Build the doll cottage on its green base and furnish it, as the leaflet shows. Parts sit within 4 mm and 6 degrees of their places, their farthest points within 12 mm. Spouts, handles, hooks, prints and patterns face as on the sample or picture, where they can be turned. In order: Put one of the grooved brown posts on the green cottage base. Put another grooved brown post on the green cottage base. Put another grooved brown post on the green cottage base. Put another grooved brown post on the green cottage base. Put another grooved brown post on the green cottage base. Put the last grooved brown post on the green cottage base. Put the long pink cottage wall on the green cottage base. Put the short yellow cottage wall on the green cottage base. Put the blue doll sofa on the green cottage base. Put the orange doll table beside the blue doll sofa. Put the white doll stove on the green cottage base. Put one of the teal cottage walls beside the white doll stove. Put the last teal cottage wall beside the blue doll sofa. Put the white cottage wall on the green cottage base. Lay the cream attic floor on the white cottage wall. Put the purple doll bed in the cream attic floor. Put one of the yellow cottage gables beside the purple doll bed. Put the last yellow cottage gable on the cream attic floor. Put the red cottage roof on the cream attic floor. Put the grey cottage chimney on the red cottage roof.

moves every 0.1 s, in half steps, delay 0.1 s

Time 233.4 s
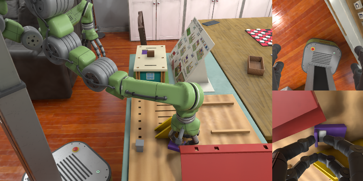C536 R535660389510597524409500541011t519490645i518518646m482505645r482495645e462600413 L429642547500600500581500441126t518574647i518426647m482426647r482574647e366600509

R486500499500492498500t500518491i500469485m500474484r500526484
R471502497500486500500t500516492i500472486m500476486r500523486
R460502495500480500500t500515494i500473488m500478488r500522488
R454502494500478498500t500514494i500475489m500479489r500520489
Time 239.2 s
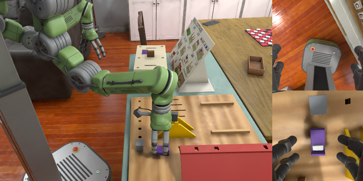C536 R512656384500600500515500599068t519458647i518542647m482542647r482457647e447608422 L429642547500600500581500441126t518574647i518426647m482426647r482574647e366600509

R498530500t500512500i500488500m500488500r500512500
R498530500t500512500i500488500m500488500r500513500
R498526500t500508500i500492500m500492500r500509500
R498518500t500506499i500491498m500491498r500509498
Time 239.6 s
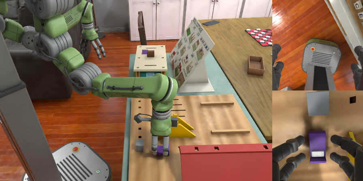C536 R512663384500600500515500599037t519474647i518528647m482528647r482472647e446610423 L429642547500600500581500441126t518574647i518426647m482426647r482574647e366600509

R498510500t500502500i500498500m500498500r500503500
Rt500502499i500497499m500498499r500504499
Rt500510497i500487496m500488497r500514496
Rt500517494i500476491m500477492r500524491
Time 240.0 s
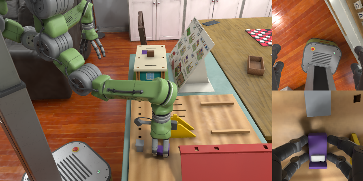C536 R512665384500600500515500599030t519477646i518524646m482524646r482477646e446611423 L429642547500600500581500441126t518574647i518426647m482426647r482574647e366600509

Rt500519492i500472488m500472489r500527488
Rt500518493i500473489m500474489r500526489
Rt500517493i500474490m500475490r500525490
Rt500516494i500475491m500476491r500524491
hold
Ri500476491r500523491
Rm500477491
Rt500515494
R498494500r500522491
R496484501
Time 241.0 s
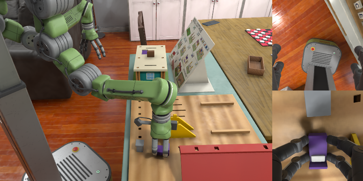C536 R512665385500600500515500599028t519479646i518523646m482523646r482478646e446611423 L429642547500600500581500441126t518574647i518426647m482426647r482574647e366600509

R498464500
R499444504500498500500
R502426520500494500500
R507414537500488500500t500516494r500523491
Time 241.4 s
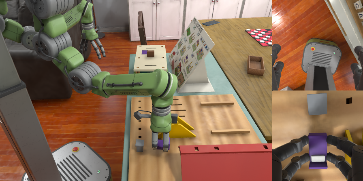C536 R512654386500600500513500599028t519479646i518523646m482523646r482478646e446607423 L429642547500600500581500441126t518574647i518426647m482426647r482574647e366600509

R514410565500480500500
R518410590500474502500
R522414610502468502500
R522422622502464500500
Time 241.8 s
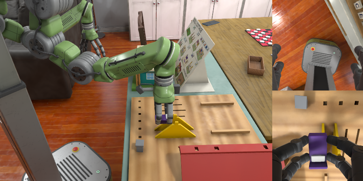C536 R517634404500600499494501600028t519479646i518523646m482523646r482478646e447597427 L429642547500600500581500441126t518574647i518426647m482426647r482574647e366600509

R519442629502462500500
R515464629502462502500e501456528 Le500502500
R511482630502462502500
R507494629502462500500
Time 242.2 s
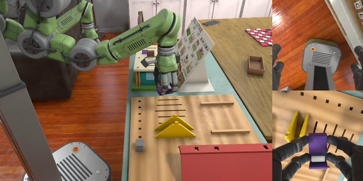C536 R521625432500600499467501594028t519479646i518523646m482523646r482478646e448589433 L429642547500600500581500441126t518574647i518426647m482426647r482574647e366600509

R505500629502462500500
R503500628502462500500
R496500627502462500500
R493498629502462500500
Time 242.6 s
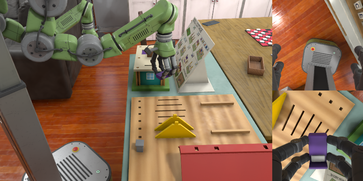C536 R521626460500600499441501581028t519479646i518523646m482523646r482478646e451589440 L429642547500600500581500441126t518574647i518426647m482426647r482574647e366601509

R490498628502462500500e522490543 Le500502500
R488500626502462500500
R483500629502462500500
R480498628502462500500
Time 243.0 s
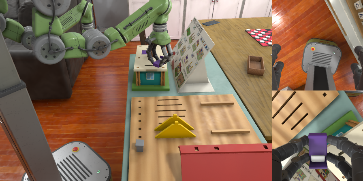C536 R519626488500600499421501561028t519479646i518523646m482523646r482478646e456587451 L429642547500600500581500441126t518574647i518426647m482426647r482574647e366601509

R476498626502462500500
R474500627502462500500
R470500627502462500500
R468498626502462500500
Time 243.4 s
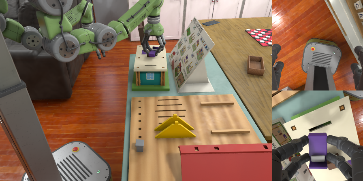C536 R514626515500600499407500537028t519479646i518523646m482523646r482478646e460584465 L429642547500600500581500441126t518574647i518426647m482426647r482574647e366601509

R465498620502464500500
R465500608504468499500
R469510587504474499500
R476522561502480500500
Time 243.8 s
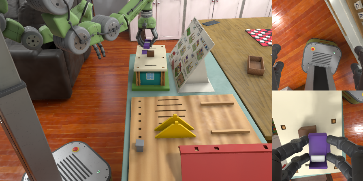C536 R507627538500600499401500514028t519479646i518523646m482523646r482478646e462581479 L429642547500600500581500441126t518574647i518426647m482426647r482574647e366601509

R486534535502488500500
R494540513
R498532502
R500518500
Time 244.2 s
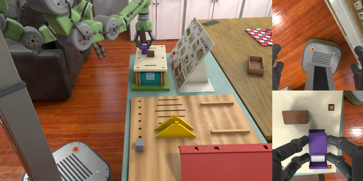C536 R505634544500600499400500508028t519479646i518523646m482523646r482478646e462584482 L429642547500600500581500441126t518574647i518426647m482426647r482574647e366601509

R500508498
hold
hold
hold
hold
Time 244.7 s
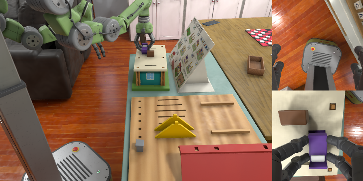C536 R506635544500600500400500508028t519479646i518523646m482523646r482478646e461585481 L429642547500600500581500441126t518574647i518426647m482426647r482574647e366601509

hold
R499498496
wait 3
R498502498500498500500
R500504498
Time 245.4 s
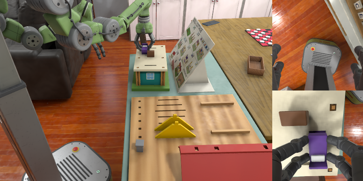C536 R506636543500600500400500508028t519479646i518523646m482523646r482478646e461585481 L429642547500600500581500441126t518574647i518426647m482426647r482574647e366601509

R500506498
R500508498
R498508498
R498506498
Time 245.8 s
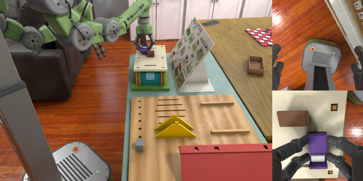C536 R506638543500600500400500507028t519479646i518523646m482523646r482478646e461586481 L429642547500600500581500441126t518574647i518426647m482426647r482574647e366601509

R498506498
R500506498
hold
hold
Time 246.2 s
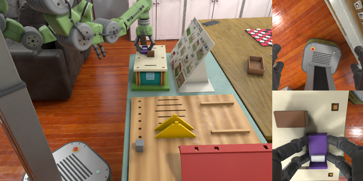C536 R506639543500600500400500507029t519478646i518523646m482523646r482478646e461586481 L429642547500600500581500441126t518574647i518426647m482426647r482574647e366601509

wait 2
Rt500511496i500482494m500482494r500517494
Rt500504499i500494499m500494499r500506499
Rt500499500i500501500m500501500r500499500
Rt500499500i500501500m500501500r500499500
Rt500498500i500502500m500502500r500499500
Rt500498500i500502500m500502500r500498500
Rt500494500i500505500m500505500r500493500
R498498498t500489500i500510500m500510500r500487500
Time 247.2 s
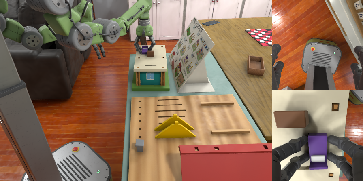C536 R506639543500600500400500507035t519475646i518526646m482526646r482476646e461586481 L429642547500600500581500441126t518574647i518426647m482426647r482574647e366601509

Rr500486500
Rr500491500
Rr500497500
Rr500501500
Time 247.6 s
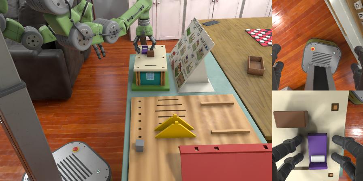C536 R506639543500600500400500507054t519465646i518535646m482535646r482463646e461586481 L429642547500600500581500441126t518574647i518426647m482426647r482574647e366601509

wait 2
R500490498t500505500i500495500m500495500r500505500
R500480498t500510500i500489500m500489500r500510500
R498462498t500511500i500488500m500489500r500512500
R499450494t500511500i500488500m500489500r500512500
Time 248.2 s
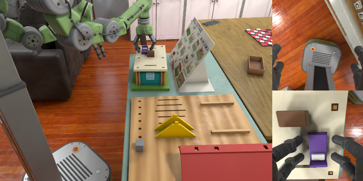C536 R506636543500600500400500508041t519472646i518529646m482529646r482469647e461585481 L429642547500600500581500441126t518574647i518426647m482426647r482574647e366601509

R501454482500506500500t500511500i500489500m500489500r500512500
R504466465500512500500t500501500i500497499m500497500r500503499
R509482437500520500500t500507498i500488496m500488496r500512496
R516494410500530500500t500503500i500497500m500497500r500504500
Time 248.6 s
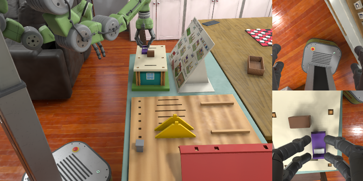C536 R506627538500600500401500514022t519481646i518519646m482519646r482480646e461583476 L429642547500600500581500441126t518574647i518426647m482426647r482574647e366601509

R520500385500538500500t500504499i500495499m500495499r500505499
R522500372498542500500t500509497i500488496m500487496r500513496
R523500366498544500500t500499501i500501501m500501501r500499501
R523502366498544500500t500505499i500493498m500493498r500507498
